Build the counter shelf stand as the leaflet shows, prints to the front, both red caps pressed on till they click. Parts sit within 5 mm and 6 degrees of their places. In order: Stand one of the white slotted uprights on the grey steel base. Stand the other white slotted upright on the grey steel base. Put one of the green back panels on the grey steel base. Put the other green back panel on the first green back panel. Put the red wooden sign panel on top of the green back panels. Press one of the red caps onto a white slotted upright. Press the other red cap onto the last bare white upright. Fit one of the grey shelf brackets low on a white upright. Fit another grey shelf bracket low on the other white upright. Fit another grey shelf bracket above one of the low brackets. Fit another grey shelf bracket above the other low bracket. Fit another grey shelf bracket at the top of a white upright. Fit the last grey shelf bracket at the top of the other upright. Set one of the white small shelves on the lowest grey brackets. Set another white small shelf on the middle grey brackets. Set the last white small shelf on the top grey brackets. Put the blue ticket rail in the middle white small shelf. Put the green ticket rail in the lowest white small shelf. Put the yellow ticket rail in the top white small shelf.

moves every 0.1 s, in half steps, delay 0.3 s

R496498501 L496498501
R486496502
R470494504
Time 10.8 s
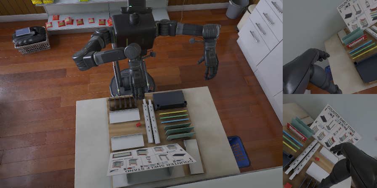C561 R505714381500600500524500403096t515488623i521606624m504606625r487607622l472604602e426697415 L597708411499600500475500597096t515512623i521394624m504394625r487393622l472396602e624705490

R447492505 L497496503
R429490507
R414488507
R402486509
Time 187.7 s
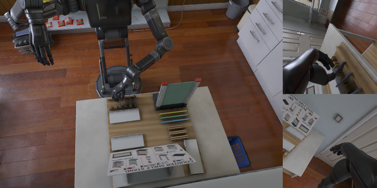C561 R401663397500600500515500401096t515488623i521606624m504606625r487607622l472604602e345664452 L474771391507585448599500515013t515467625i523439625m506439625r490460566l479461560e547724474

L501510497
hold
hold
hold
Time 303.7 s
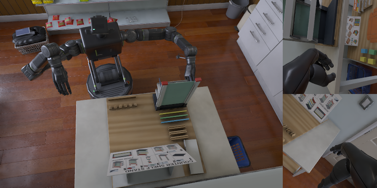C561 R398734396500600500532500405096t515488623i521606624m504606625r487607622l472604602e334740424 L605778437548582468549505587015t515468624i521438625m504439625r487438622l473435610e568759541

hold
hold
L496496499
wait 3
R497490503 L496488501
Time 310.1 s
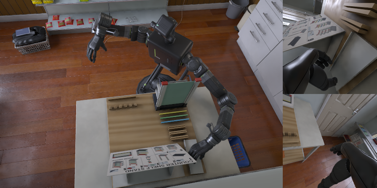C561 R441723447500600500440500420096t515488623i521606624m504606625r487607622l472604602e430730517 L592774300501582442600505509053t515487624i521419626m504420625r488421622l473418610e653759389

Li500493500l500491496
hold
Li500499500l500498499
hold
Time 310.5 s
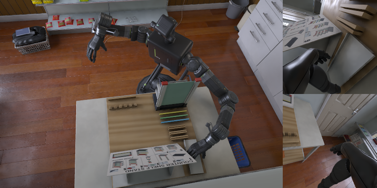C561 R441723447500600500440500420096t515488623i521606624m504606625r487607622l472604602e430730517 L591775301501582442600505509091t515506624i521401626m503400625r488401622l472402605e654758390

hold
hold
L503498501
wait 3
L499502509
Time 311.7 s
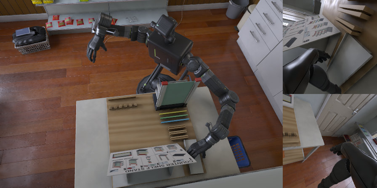C561 R441723447500600500440500420096t515488623i521606624m504606625r487607622l472604602e430730517 L591777302501582442599505509092t515507624i521400626m503400625r488400622l472400604e656757392

L498506507
hold
L501498504
Lt500496500i500502500m501503500r500503500
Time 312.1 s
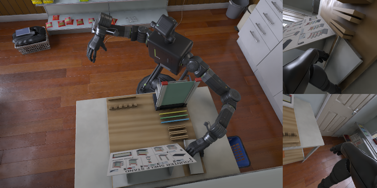C561 R441723447500600500440500420096t515488623i521606624m504606625r487607622l472604602e430730517 L591781304501582442599505509092t515507624i521400626m503400625r488400622l472400604e658756393

Lt500494500i500504500m501505500r500505500l500504502
Li500504500m500505500l500507503
Lt500495500i500504500m500505500r500505500
Li500504500m500505500r500504500l500502501
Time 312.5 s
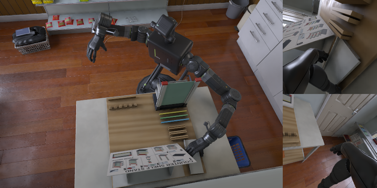C561 R441723447500600500440500420096t515488623i521606624m504606625r487607622l472604602e430730517 L591781304501582442600505509088t515504624i521401626m504401625r488401622l472400605e658756394

Lt500499500m500501500l500501501
Lt500495501i501500500m500501500r500503500l500502501
Lt500486501i500503501m500503500
Lt501478500i500508501m500505500
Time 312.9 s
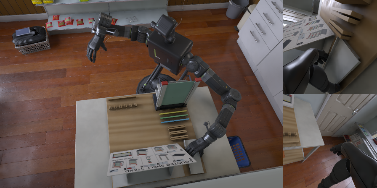C561 R441723447500600500440500420096t515488623i521606624m504606625r487607622l472604602e430730517 L591781304501582442600505509080t515501624i521406626m504406625r488408622l472406607e658756394

Lt501478500i499510501m500507500
Li499511501m500508500
Ll500501500
hold
hold
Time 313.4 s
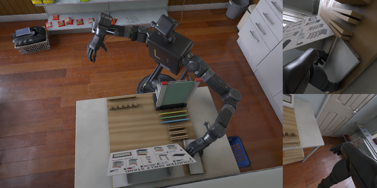C561 R441723447500600500440500420096t515488623i521606624m504606625r487607622l472604602e430730517 L591781304501582442600505509077t515497625i521406626m504405625r488410622l472408608e658756394

L505498503500504500500
L511498503500510500500
L518498504500516500500
L521498506501520502500
L523498505500526500500
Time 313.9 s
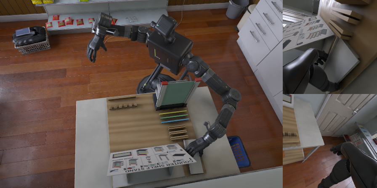C561 R441723447500600500440500420096t515488623i521606624m504606625r487607622l472604602e430730517 L591781304500582442600505507077t515497625i521406626m504405625r488410622l472409608e659756394

L523498505500530500500
L518498504500534500500
L516498503500534500500
L513498502500534500500
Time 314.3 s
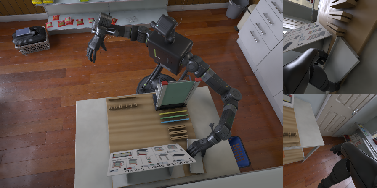C561 R441723447500600500440500420096t515488623i521606624m504606625r487607622l472604602e430730517 L595781305491582443600505491077t515497625i521406626m504405625r488410622l472409608e658757394

L515498501500534500500
L513498500500536500500
L509498501500536500500
L504498501499534498500
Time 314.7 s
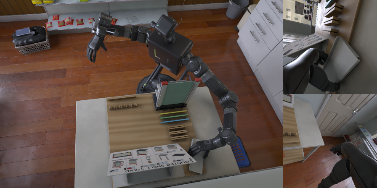C561 R441723447500600500440500420096t515488623i521606624m504606625r487607622l472604602e430730517 L598781305478582447595505468077t515497625i520406626m504405625r488410622l472409608e653761390

L504498501499532498500
L503498501501530497500t499481499
L501498502502526499500
L500498500500520500500
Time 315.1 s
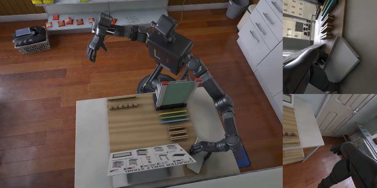C561 R441723447500600500440500420096t515488623i521606624m504606625r487607622l472604602e430730517 L599781305465581453584505446077t516497625i520406626m504405625r488410622l472409608e644761383

L501496502500512500500t500485500i501508501m501506500
L501496502499506498500t500495500i500503500m500502500
Lt500501500i500499500m500499500r500499500
Lt500501500i499499500r500498500l500498500
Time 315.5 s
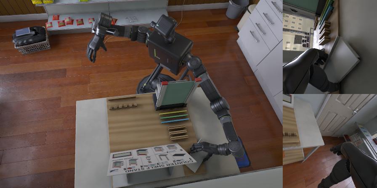C561 R441723447500600500440500420096t515488623i521606624m504606625r487607622l472604602e430730517 L599781305458581460574506433077t515497624i520406626m504405625r488410622l472409608e637759378

Lt500501500i500498500m500498500r500497500l501500500
Lt500502500i500498500m500498500r500497500l500499500
Lt500507500i500495500m500495500r500493500l500494498
Li500495500m500497500r500492500l499491496
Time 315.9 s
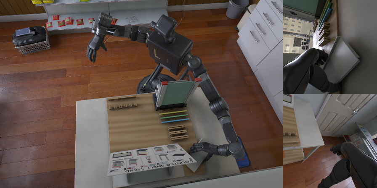C561 R441723447500600500440500420096t515488623i521606624m504606625r487607622l472604602e430730517 L599781305458582461573505432081t515499624i520404626m504404625r488408622l472408608e636758378

Li500498500
Li501502500
hold
Ll500498499
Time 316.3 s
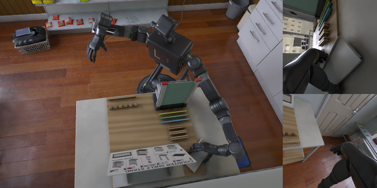C561 R441723447500600500440500420096t515488623i521606624m504606625r487607622l472604602e430730517 L599781305458582461573505432093t515506624i520398625m504400625r488400622l472402606e636758378

Li500499500
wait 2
L499490503
L499480504
L499466504
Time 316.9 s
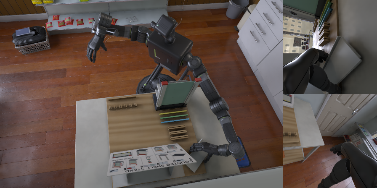C561 R441723447500600500440500420096t515488623i521606624m504606625r487607622l472604602e430730517 L599781305458582461573505432092t515506624i521399626m504400625r488399622l472400605e636758378

L501456504t500497500i500502500m500503500r500503500l500502501
L499458504501494502500t500491500i500508500m500509500r500508500l500507503
L497468505501488504500t500488500i500511500m500512500r500512500l500510504
L496480508502480506500t500488500i500510499m500512500r500512500l500511503
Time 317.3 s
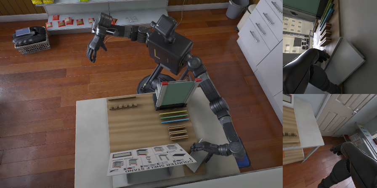C561 R441723447500600500440500420096t515488623i521606624m504606625r487607622l472604602e430730517 L599777305458582461573505432092t515506624i521400626m504400625r488399622l472400605e636756377

L497486509503474508500t500488500i500510500m500512500r500512500l500511501
L496490512503468509500t500488500i500511500m500512500r500512500l500508499e556516536
L494490513505464509500t500489500i500512500m500512500r500512500
L494492513506462511500t500490500i500512500m500512500r500512500l499507499
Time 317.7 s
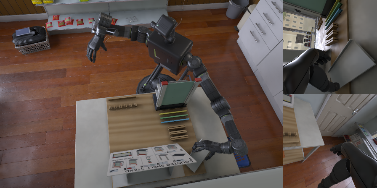C561 R441723447500600500440500420096t515488623i521606624m504606625r487607622l472604602e430730517 L599772306460581458579508439065t515493624i521412625m504413625r488413622l473415610e641758381

L494494513504462511500t500491500i500512500m500512500r500512500l500511500
L494496513504462511500t500490500i500512500m500511500r500511500l500512500
L492496513506462511500t500491500i500506500m500505500r500505500l500505500e545494542
L493496511506462511500t500496500i500505500m500503500r500503500l500504500e530512534
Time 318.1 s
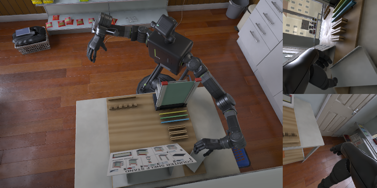C561 R441723447500600500440500420096t515488623i521606624m504606625r487607622l472604602e430730517 L598770307466580451591515462037t515479625i521427626m504429625r488428622l472425609e653759390

L495498510506462511500t500500499i500502500e520526529
L495498510506462511500t501494498i500506499m500503499e515530527
L495494510504462511500t500498500i500501500m500501500e510532524
L495494510503462509500t500496499i500503499m500501499
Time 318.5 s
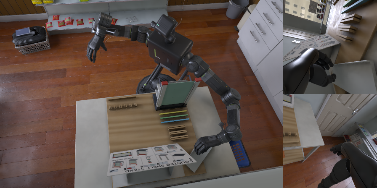C561 R441723447500600500440500420096t515488623i521606624m504606625r487607622l472604602e430730517 L597770309474580446597523488020t515471625i521436626m504437625r488436622l472434609e660760397

L494494508505462509500t501491497i500505498m500503499
L494492508508462510500t500501500i500498500m500499500
L494492506508462510500t499503502
L496492506506462511500
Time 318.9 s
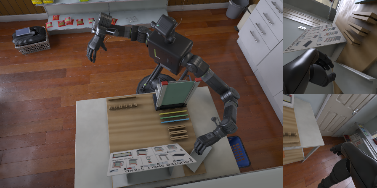C561 R441723447500600500440500420096t515488623i521606624m504606625r487607622l472604602e430730517 L596770310484580443594529515013t515467623i521440625m504439625r488437622l473435609e663765402

L496490506506462511500t500502501
L496490506508462510500
L494490506508462510500
L495488504506462511500
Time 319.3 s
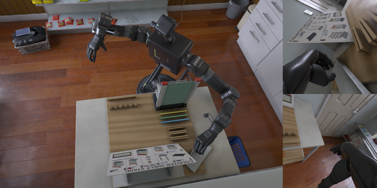C561 R441723447500600500440500420096t515488623i521606624m504606625r487607622l472604602e430730516 L596769311493582444585535540016t515468625i521438625m504438625r488437622l473435609e664766403

L495488504506462511500
L495488504506462511500
L495488504506462513500
L495488504506462513500
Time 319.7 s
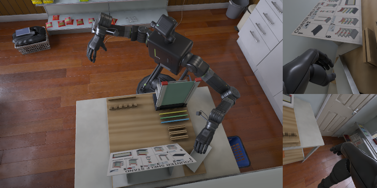C561 R441723447500600500440500420096t515488623i521606624m504606625r487607622l472604602e430730517 L595767312502585447568538563016t515469624i521438625m504438625r488437622l473435609e663764402

L494488502506462513500e503422482
L494490502506462511500
L497490503506462511500e494336489
L499488503504460513500
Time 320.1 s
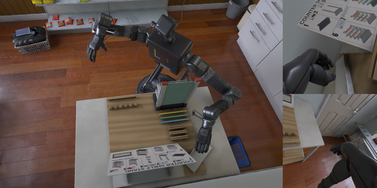C561 R441723447500600500440500420096t515488623i521606624m504606625r487607622l472604602e430730517 L594765312508588452546539580016t515469624i521438625m504438625r488437622l473435609e663754398

L493492504504462513500
L492492503504462513500
L492494503504462511500
L492494503502462512500
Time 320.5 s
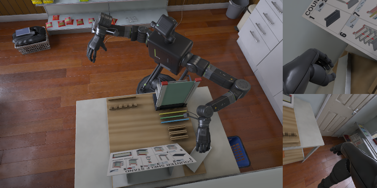C561 R441723447500600500440500420096t515488623i521606624m504606625r487607622l472604602e430730516 L594764312513590458520539590016t515469624i521438625m504438625r488437622l473435609e660725396

L492494503502462512500
L492496503504462511500
L492496503504462511500
L492498503502462512500
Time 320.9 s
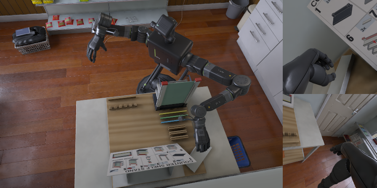C561 R441723447500600500440500420096t515488623i521606624m504606625r487607622l472604602e430730516 L592764313516592464492537592016t515469624i521438625m504438625r488437622l473435609e650713392

L492500503502462512500
L494502502504462511500
L494502502504462511500
L494506502501464510500
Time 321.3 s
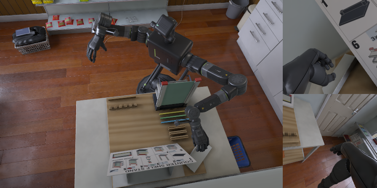C561 R441723447500600500440500420096t515488623i521606624m504606625r487607622l472604602e430730517 L591764313517594470465534587016t515469624i521438625m504438625r488437622l473435609e640707388

L494510502501466510500
L496512501503472508500
L500514500502476506500
L502518499501484504500
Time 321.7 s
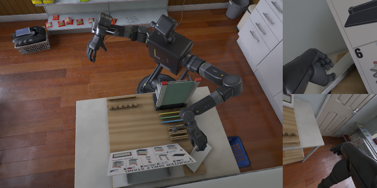C561 R441723447500600500440500420096t515488623i521606624m504606625r487607622l472604602e430730517 L589765313516596476441529575016t515469624i521438625m504438625r488437622l473435609e631705384

L502520499501488504500
L502512499
hold
hold
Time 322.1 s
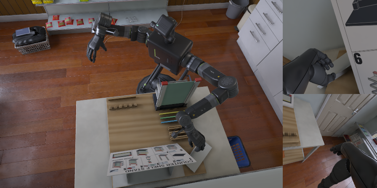C561 R441723447500600500440500420096t515488623i521606624m504606625r487607622l472604602e430730517 L589769313516597480430525566016t515469624i521438625m504438625r488437622l473435609e627705382

L501498502
L501498502
hold
L501498502
L502508499497500499500
L503518497
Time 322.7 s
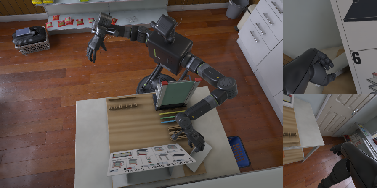C561 R441723447500600500440500420096t515488623i521606624m504606625r487607622l472604602e430730517 L589771313515597481428524565016t515469624i521438625m504438625r488437622l473435609e626706381

L507530496499500498500
L507534496
L507530496
L504520499
L504510501
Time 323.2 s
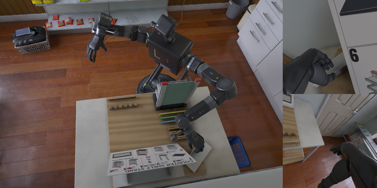C561 R441723447500600500440500420096t515488623i521606624m504606625r487607622l472604602e430730517 L590775312517597480428526565016t515469624i521438625m504438625r488437622l473435609e625708380

hold
hold
Lt500497500i500502500m500502500r500503500l500503500
Lt500495500i500504500m500504500r500505500l500505500
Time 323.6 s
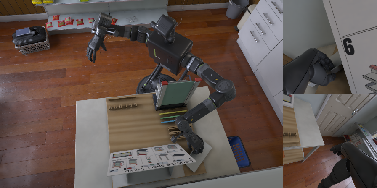C561 R441723447500600500440500420096t515488623i521606624m504606625r487607622l472604602e430730517 L591779311517597480428526565016t515469624i521438625m504438625r488437622l473435609e625709379

Lt500495500i500504500m500504500r500505500l500505500
Lt500495500i500505500m500504500r500505500l500505500
Lt500496500i500505500m500504500r500505500l500505500
Lt500496500i500505500m500504500r500505500l500505500
L500498500t499500500i500505500m500505500r500505500l500504500
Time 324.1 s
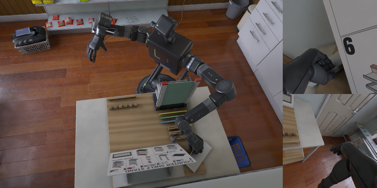C561 R441723447500600500440500420096t515488623i521606624m504606625r487607622l472604602e430730517 L591779311516597480428526565008t515464624i521441625m504441625r488442622l472440609e625709379

Lt500501500i500505500m500505500r500500499
Lt500493498i500502499m501500500r500502499l500503500
Lt502483494i499505497m501500499
Lt503475490i499508495m501503497r500502499
